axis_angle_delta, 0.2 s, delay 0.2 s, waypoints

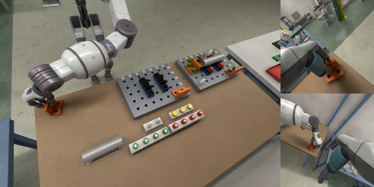R 542 -404 316, 0 0 -100, 100 0 0, 119, tips 21 -14 152, 30 130 154, 6 130 155. L 735 -319 59, 0 0 -100, 27 96 0, 11, tips 22 -40 153, 33 -71 155, 9 -71 155. Base. Camera 1169 -41 674, -45 27 -85, 38 92 9

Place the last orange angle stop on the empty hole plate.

right position: 0.0 0.1 0.0; rotation: 0.12 0.99 -0.08 0.1; thumb: 0.0 0.0 0.0
left position: 0.0 0.0 -0.1; rotation: 0.06 -0.63 0.78 0.6; gripper: 0.0; thumb: 0.0 -0.4 0.1; index: 0.0 0.6 0.0; middle: 0.0 0.1 0.0
base: 0.0 -0.1 0.0
